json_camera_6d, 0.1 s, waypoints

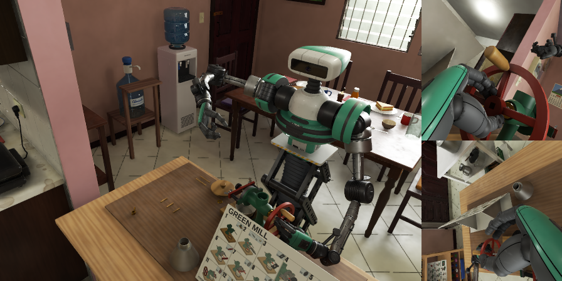R 39 -42 1158, 77 52 -36, -60 78 -16, 33, tips 15 23 125, 24 71 125, 6 71 125, -10 40 66, -21 39 59. L 276 320 1192, -58 -45 67, 65 24 72, 30, tips 14 -22 124, 23 -67 125, 6 -66 125, -10 -43 56, -22 -42 51. Base. Camera 1026, 4 -85 -52
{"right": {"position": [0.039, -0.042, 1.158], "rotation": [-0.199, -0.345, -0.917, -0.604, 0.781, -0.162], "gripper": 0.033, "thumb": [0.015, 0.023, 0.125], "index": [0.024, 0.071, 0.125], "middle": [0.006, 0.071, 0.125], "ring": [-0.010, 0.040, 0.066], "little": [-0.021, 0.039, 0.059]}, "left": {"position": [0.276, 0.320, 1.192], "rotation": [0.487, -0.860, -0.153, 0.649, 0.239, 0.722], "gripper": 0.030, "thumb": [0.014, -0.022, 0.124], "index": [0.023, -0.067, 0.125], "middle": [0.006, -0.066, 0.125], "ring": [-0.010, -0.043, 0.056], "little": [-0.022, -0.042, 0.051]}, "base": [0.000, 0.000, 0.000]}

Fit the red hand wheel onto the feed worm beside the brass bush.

{"right": {"position": [0.039, -0.043, 1.158], "rotation": [-0.205, -0.344, -0.916, -0.606, 0.780, -0.158], "gripper": 0.033, "thumb": [0.015, 0.023, 0.125], "index": [0.024, 0.070, 0.125], "middle": [0.006, 0.071, 0.125], "ring": [-0.010, 0.041, 0.065], "little": [-0.021, 0.039, 0.059]}, "left": {"position": [0.274, 0.318, 1.193], "rotation": [0.495, -0.856, -0.148, 0.642, 0.245, 0.727], "gripper": 0.016, "thumb": [0.020, -0.056, 0.112], "index": [0.022, -0.056, 0.122], "middle": [0.005, -0.047, 0.117], "ring": [-0.010, -0.043, 0.056], "little": [-0.022, -0.042, 0.051]}, "base": [0.000, 0.000, 0.000]}
